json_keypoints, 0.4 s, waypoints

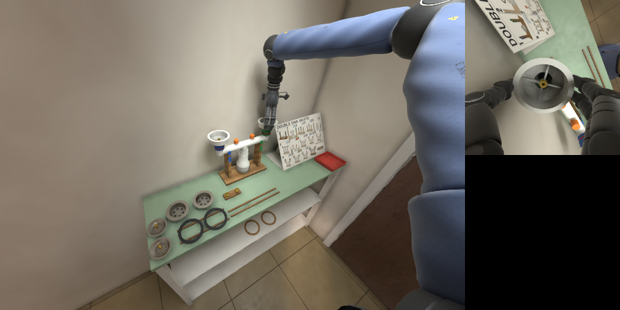R 915 -322 321, 1 1 -100, -97 26 0, 97, tips 0 -61 177, 15 58 178, -15 60 178. Base. Head -8 38. Camera 143 -18 718, 78 -10 -62, -13 -99 0
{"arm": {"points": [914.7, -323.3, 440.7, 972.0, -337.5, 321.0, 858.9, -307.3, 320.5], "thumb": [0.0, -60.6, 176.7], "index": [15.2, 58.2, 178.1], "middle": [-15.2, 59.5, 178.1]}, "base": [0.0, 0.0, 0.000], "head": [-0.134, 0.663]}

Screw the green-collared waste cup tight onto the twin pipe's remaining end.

{"arm": {"points": [915.6, -325.0, 440.8, 940.0, -368.7, 320.4, 890.8, -279.3, 321.3], "thumb": [0.0, -51.5, 176.9], "index": [15.2, 50.7, 177.9], "middle": [-15.2, 50.9, 178.3]}, "head": [-0.132, 0.663]}
